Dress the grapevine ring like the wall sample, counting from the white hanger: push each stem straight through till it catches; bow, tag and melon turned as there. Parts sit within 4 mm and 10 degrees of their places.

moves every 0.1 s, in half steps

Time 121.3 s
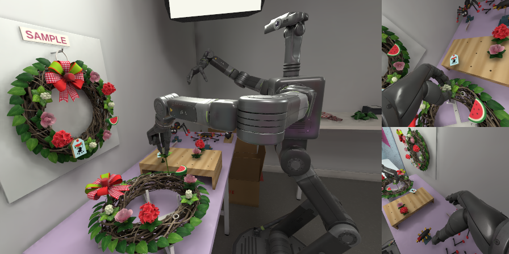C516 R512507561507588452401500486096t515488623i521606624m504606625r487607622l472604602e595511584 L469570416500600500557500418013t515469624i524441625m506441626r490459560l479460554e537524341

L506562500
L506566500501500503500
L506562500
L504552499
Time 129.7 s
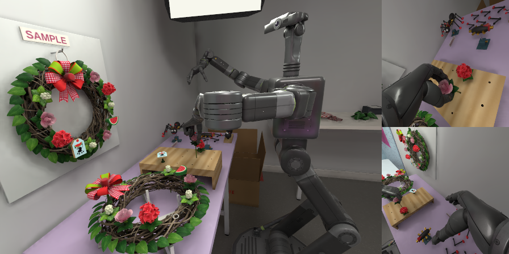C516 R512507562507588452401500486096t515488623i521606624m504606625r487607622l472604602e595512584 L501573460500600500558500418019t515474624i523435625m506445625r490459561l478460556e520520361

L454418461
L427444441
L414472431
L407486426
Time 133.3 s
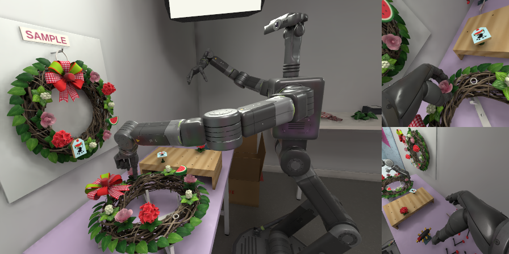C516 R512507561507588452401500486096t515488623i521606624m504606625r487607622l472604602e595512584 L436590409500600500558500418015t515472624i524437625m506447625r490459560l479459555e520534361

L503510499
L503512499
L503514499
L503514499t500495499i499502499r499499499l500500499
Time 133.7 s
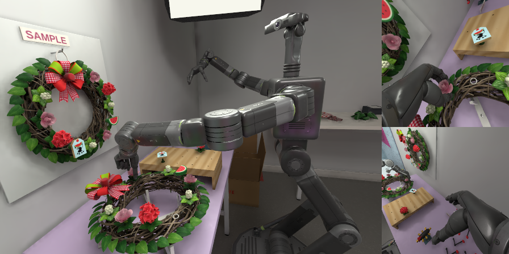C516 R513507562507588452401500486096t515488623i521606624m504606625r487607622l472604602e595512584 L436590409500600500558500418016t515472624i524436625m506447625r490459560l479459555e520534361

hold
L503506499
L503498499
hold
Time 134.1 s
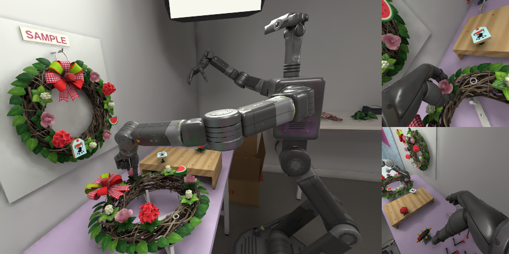C516 R512507562507588452401500486096t515488623i521606624m504606625r487607622l472604602e595512584 L436590409500600500558500418017t515473624i524436625m506447625r490458559l478459554e520534361

hold
Lt500494499i500503500
Lt500495499
Li500502500m500502500
L503496499t500498500i500501500m500501500
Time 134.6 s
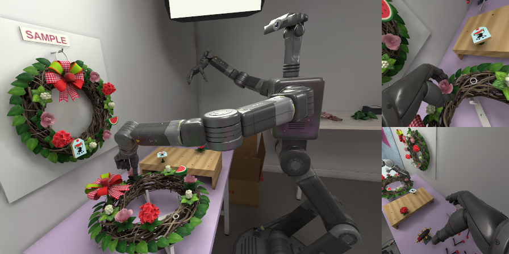C516 R512507562507588452401500486096t515488623i521606624m504606625r487607622l472604602e595512584 L436590409500600500557500418019t515474624i524435625m506446625r490458559l478459554e520534361

Lt500499500i499500500m500499500
L503494499t500501500i500499500
Lt500501500i500498500m500498500
L502492501t500502500i500498500m500498500
Lt500502500i500497500m500497500
L502492501t500508500i499491500m500486500r500500502l500500502
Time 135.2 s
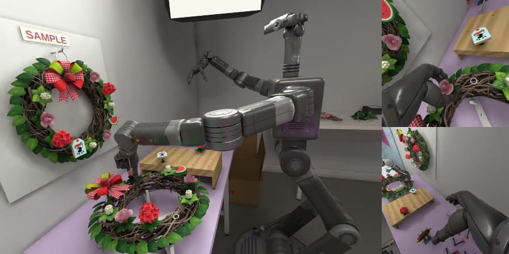C516 R512507561507588452401500486096t515488623i521606624m504606625r487607622l472604602e595512584 L436590409500600500558500418024t515477624i524432625m506443626r490458559l478459554e520534361

L502492501t500515500i500486500m500473499r500501504l500501504
L503486499t500517500i500483500m500475499r500501504
L503472499t500516500i500483500m500480500r500501503l501501503
L508448503t500515500i500484500m500485500r500500502
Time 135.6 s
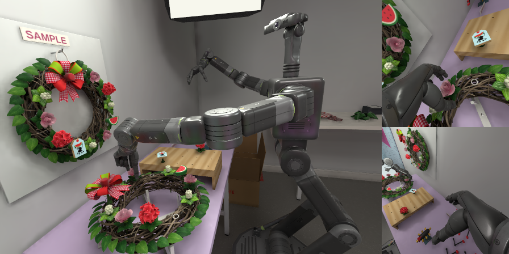C516 R512507562507588452401500486096t515488623i521606624m504606625r487607622l472604602e595512584 L436586409500600500557500418071t515497625i524410626m506412625r490459564l478461558e520533361

L514420509t500509500i500491500r500500502e500462494
L533418528500502500500t500503500i500498500e507458485
L558438553500504500500t500498500l500500501e514464477
L579472571500504500500t500498500
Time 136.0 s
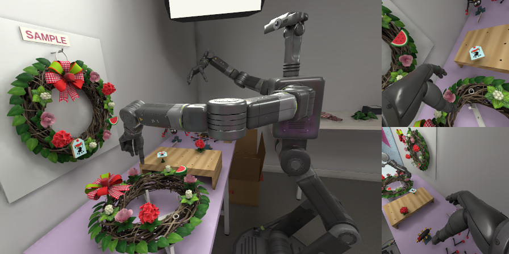C516 R512507561507588452401500486096t515488623i521606624m504606625r487607622l472604602e595512584 L442574414500600500557500418083t515503625i524405626m506405625r490459566l479461559e522526357

L587486578502504501500
L589496579500504500500
L589502581501506498500
L587502580
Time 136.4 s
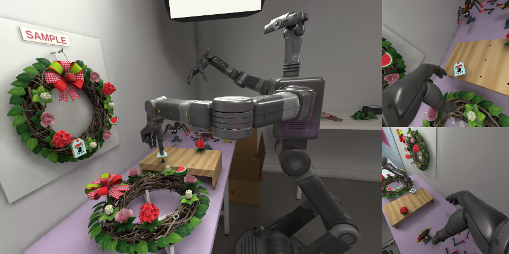C516 R512507561507588452401500486096t515488623i521606624m504606625r487607622l472604602e595512584 L461573432500600500554500416082t515502625i524405626m506405625r490459566l478461560e525525354

L587502580501506498500e497486509
L589500581500506500500
L589500581
L589502581502504501500
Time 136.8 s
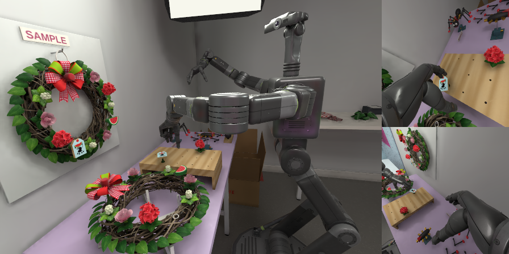C516 R512507562507588452401500486096t515488623i521606624m504606625r487607622l472604602e595511584 L477573449500600500551500414082t515502625i524405626m506405625r490459566l478461560e523522356

L587502580502506501500
L587500580
L586502578501504498500e473486554
L587502578501504498500e472490558
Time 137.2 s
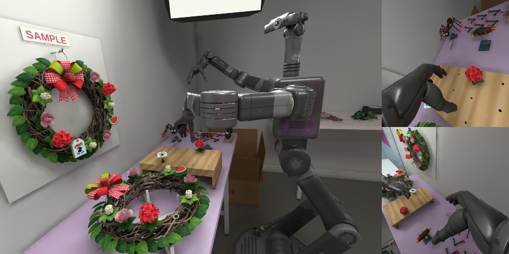C516 R512507562507588452401500486096t515488623i521606624m504606625r487607622l472604602e595512584 L492574463500600500549500413082t515502625i524405626m506405625r490459566l478461560e518521364

L584502575500504500500e472492562
L573504565e476498559
L554504546500502500500
L531504525
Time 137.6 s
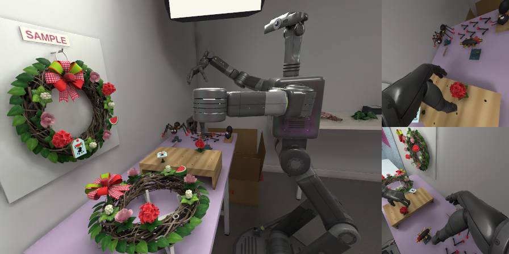C516 R513507562507588452401500486096t515488623i521606624m504606625r487607622l472604602e595511584 L506575477500600500547500412082t515502625i524405626m506405625r490459566l478461560e513520375

L514502509
hold
hold
hold
hold
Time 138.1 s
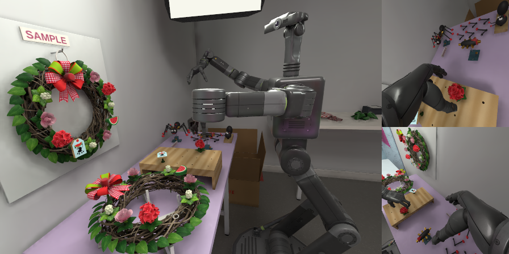C516 R512507562507588452401500486096t515488623i521606624m504606625r487607622l472604602e595512584 L507575478500600500547500411082t515502625i524405626m506405625r490459566l478461560e513520377

hold
L501514496t500496500i500504500m500506501
L501534496t500490500i500510500m500512501
L501562496t500490500i500510500m500512500
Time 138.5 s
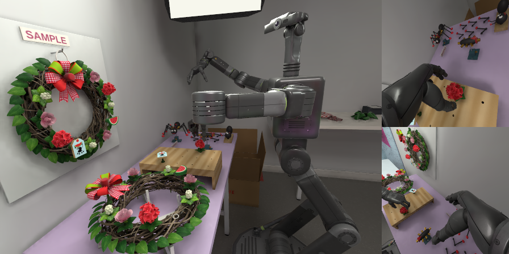C516 R513507562507588452401500486096t515488623i521606624m504606625r487607622l472604602e595512584 L507578478500600500547500411072t515497625i524410626m506411626r490459566l478461560e513522377

L499580496t500490500i500510500m500512500
L501574496t500491500i500510500m500512500
L501552496t500491500i500511500m500505500e499526502
L503526497t500501500i500505500
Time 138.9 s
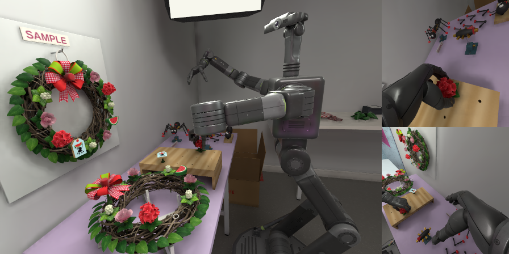C516 R512507562507588452401500486096t515488623i521606624m504606625r487607622l472604602e595512584 L507593478500600500547500411048t515486625i524423626m506423626r490459566l478461560e512530378

Lt500501499i500501499m500503499
Lt500496499i499503499m500504499r500500498l501500498
Lt500493499i499504499m500505499r500500497l501500497
hold
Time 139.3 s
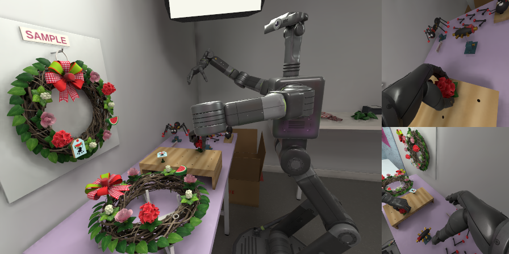C516 R513507562507588452401500486096t515488623i521606624m504606625r487607622l472604602e595512584 L507593478500600500547500411045t515485624i524424625m506426625r490459564l479461558e512530378

Lt501492499i500507499m500506499r500500497l501500497
Lr500500497
Ll501499498
Lt500492500i499506500r500499497l500500498
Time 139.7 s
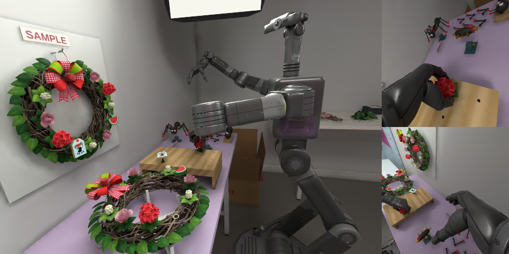C516 R512507562507588452401500486096t515488623i521606624m504606625r487607622l472604602e595512584 L507593478500600500547500411042t515484624i524425625m506430625r490459561l479460555e512530378

Ll500500498
Lt500492499i499507499r500499497l500500498
L501498498
hold
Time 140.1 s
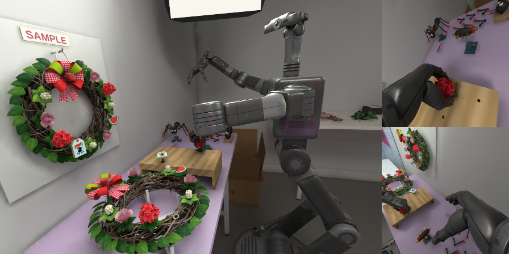C516 R513507562507588452401500486096t515488623i521606624m504606625r487607622l472604602e595512584 L507593478500600500547500411040t515483624i524426625m506430625r490458558l479460553e512530378

Lr500499498l500499499
hold
hold
Lm500503499r500499499l500499499
L501498496t501492499m500504499
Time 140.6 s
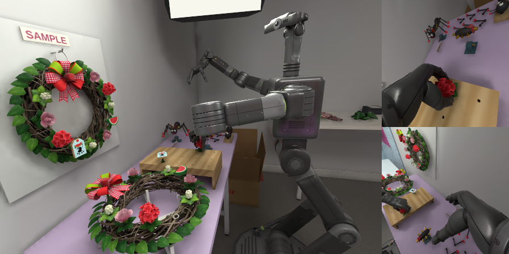C516 R512507562507588452401500486096t515488623i521606624m504606625r487607622l472604602e595512584 L507593478500600500547500411039t515483624i524427625m506430625r490457556l478459551e512530378

hold
Lt501495500i499504500m500502500r500500501l500500501
Ll501500501
Lr500501502l501500502
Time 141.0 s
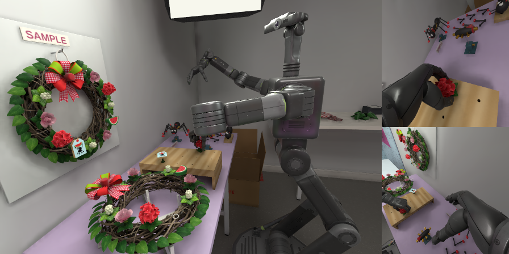C516 R512507562507588452401500486096t515488623i521606624m504606625r487607622l472604602e595512584 L507593478500600500547500411039t515482624i524427625m506431625r490457557l478459552e512530378

Lt500494499i500505499m500503499
L501490496
L501474496
L501446496
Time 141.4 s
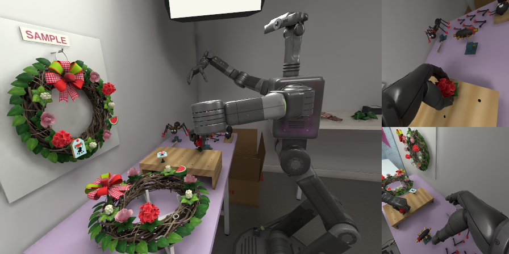C516 R512507562507588452401500486096t515488623i521606624m504606625r487607622l472604602e595512584 L507591477500600500547500412037t515482624i524428625m506432625r490458558l479459553e512530378

L501416498
L501394498
L499382496e507432492
L486394480
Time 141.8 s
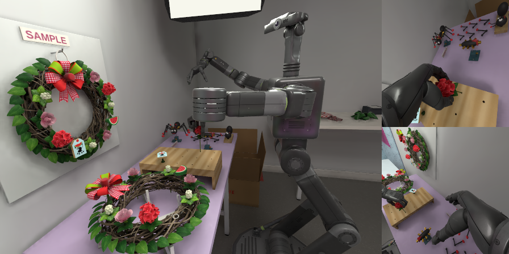C516 R513507562507588452401500486096t515488623i521606624m504606625r487607622l472604602e595512584 L507570477500600500546500411037t515482624i524428625m506432625r490458558l479459553e513520376

L462414457
L439448431t501493500i499505500m500502500
L425468417
L422486412i499506499
